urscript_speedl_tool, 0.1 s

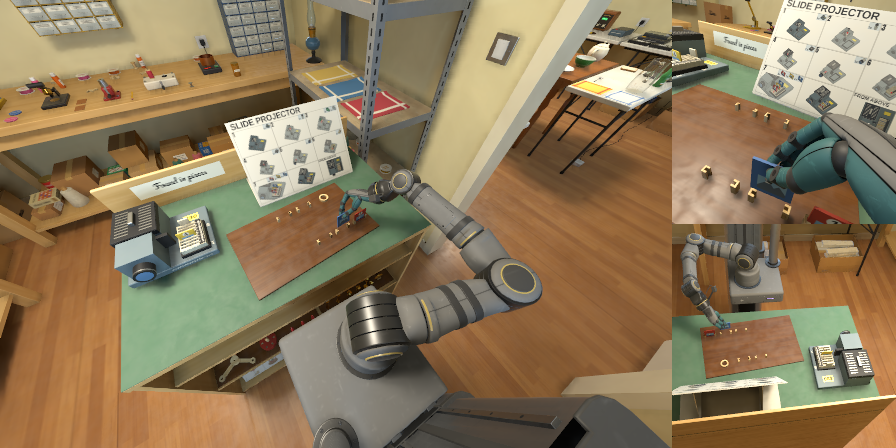R 26 546 468, -47 82 -34, -58 0 81, 0, tips 13 34 105, 20 45 106, 6 46 106. Base. Camera 640, 0 79 62, 100 0 0

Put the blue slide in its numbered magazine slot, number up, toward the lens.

speedl(in_tool([0.091, 0.016, -0.072, 0.00, 0.00, 0.00]), a=5)
rq_move(255)
set_thumb([0.000, 0.000, 0.000])
set_index([0.000, 0.000, 0.000])
set_middle([0.000, 0.000, 0.000])
set_base([0.000, 0.000, 0.00])
